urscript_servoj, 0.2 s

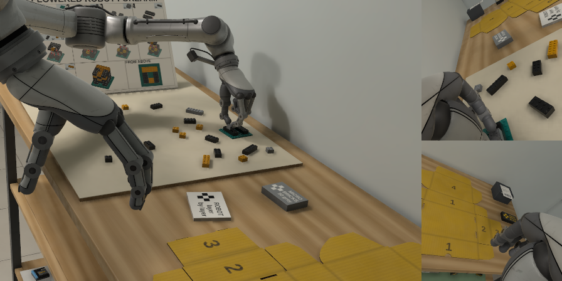R joints 60 110 -47 117 -86 60 -148, 492 -400 280, 0 0 -100, 100 0 0, 104, tips 9 -10 133, 25 112 135, 7 113 135, -11 113 131. L joints 42 61 -28 73 99 -69 -43, 695 451 34, -2 -10 -99, -63 77 -6, 1, tips 18 -38 122, 19 -63 124, 7 -48 68, -11 -45 60. Torso joints 671. Base. Camera 619 -997 598, 2 92 -39, 100 2 8
servoj([1.0458, 1.9205, -0.8252, 2.0502, -1.5042, 1.0537, -2.5799]) # right
rq_move(0) # right
set_thumb([0.009, -0.010, 0.133]) # right
set_index([0.025, 0.112, 0.135]) # right
set_middle([0.007, 0.113, 0.135]) # right
set_ring([-0.011, 0.113, 0.131]) # right
servoj([0.7311, 1.0633, -0.4939, 1.2735, 1.7288, -1.2080, -0.7555]) # left
rq_move(252) # left
set_thumb([0.018, -0.038, 0.122]) # left
set_index([0.019, -0.063, 0.124]) # left
set_middle([0.007, -0.048, 0.068]) # left
set_ring([-0.011, -0.045, 0.060]) # left
set_torso([0.671])
set_base([0.000, 0.000, 0.0000])

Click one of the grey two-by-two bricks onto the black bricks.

servoj([1.0460, 1.9197, -0.8250, 2.0496, -1.5043, 1.0546, -2.5800]) # right
servoj([0.7386, 1.0556, -0.4952, 1.2597, 1.7349, -1.2206, -0.7644]) # left
rq_move(255) # left
set_thumb([0.019, -0.047, 0.119]) # left
set_index([0.020, -0.055, 0.121]) # left
set_base([0.000, 0.000, -0.0001])
